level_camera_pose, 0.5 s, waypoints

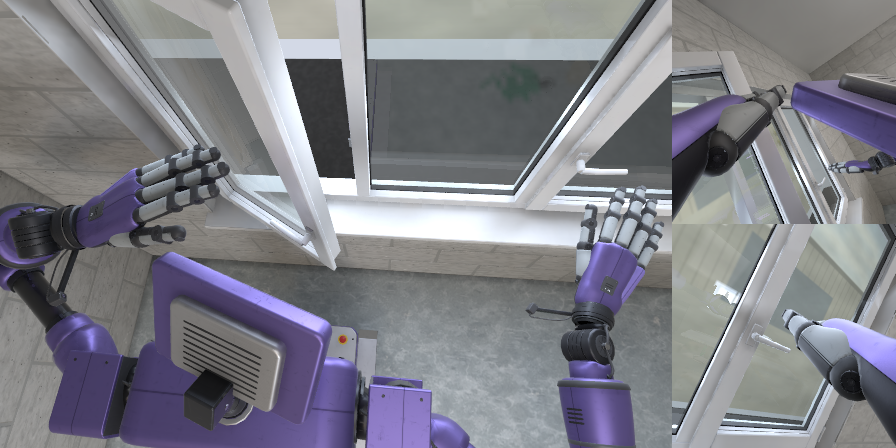R 591 1204 377, 18 72 67, 45 -66 60, 49, tips 97 182 130, 46 246 176, 8 268 179, -31 254 170, -70 215 149. L -340 794 291, 81 59 3, -57 79 -21, 51, tips 97 -182 131, 46 -251 170, 8 -266 183, -31 -254 171, -68 -211 155. Camera 2361, -9 93 35, 100 9 0
R648801344518572567545434560049t500500500i500500500m500500500r500500500l500500500 L415699323581559503443579479051t500500500i500500500m500500500r500500500l500500500

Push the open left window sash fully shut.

R655809348525571566535430562049i501505493r500500501 L426709326574567503433574497051m500494492l499496494
